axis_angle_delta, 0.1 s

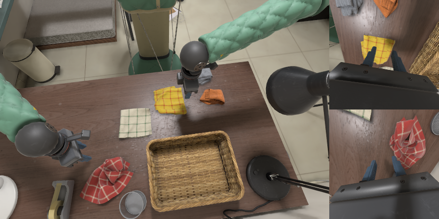R 874 -276 119, 2 12 -99, 88 47 7, 43. L 659 130 132, 0 0 -100, 100 0 0, 43. Base. Camera 997 16 740, -40 2 -92, 9 100 -1

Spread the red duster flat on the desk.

right position: 2.3 -0.8 0.1; rotation: -0.21 0.11 -0.97 9.3
left position: 0.0 0.0 0.0; rotation: -0.92 0.37 0.10 0.1
base: 0.0 0.0 0.0
